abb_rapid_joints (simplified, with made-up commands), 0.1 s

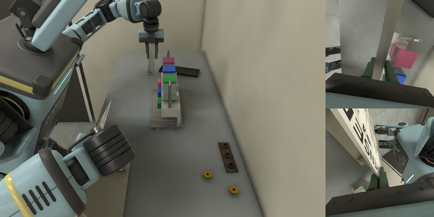R joints 143 77 -103 115 -35 95 -37, 331 -288 246, -41 57 -71, -87 -1 50, 3. L joints 150 60 -105 108 109 -98 136, 460 326 243, 0 0 -100, 100 -1 0, 27. Torso joints 394. Base. Camera 511 -678 690, 0 80 -60, 100 0 0
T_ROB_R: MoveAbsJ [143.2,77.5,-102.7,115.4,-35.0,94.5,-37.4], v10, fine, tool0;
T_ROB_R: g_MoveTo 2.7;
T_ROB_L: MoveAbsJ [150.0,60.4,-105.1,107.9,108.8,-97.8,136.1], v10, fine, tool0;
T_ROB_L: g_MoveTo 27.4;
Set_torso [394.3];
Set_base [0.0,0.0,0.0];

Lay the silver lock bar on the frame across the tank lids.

T_ROB_R: MoveAbsJ [143.2,77.5,-102.7,115.4,-35.0,94.6,-37.4], v10, fine, tool0;
T_ROB_R: g_MoveTo 0.0;
T_ROB_L: MoveAbsJ [149.1,51.5,-103.8,99.4,110.6,-97.7,136.3], v400, fine, tool0;
T_ROB_L: g_MoveTo 16.7;
Set_base [0.2,0.0,0.0];
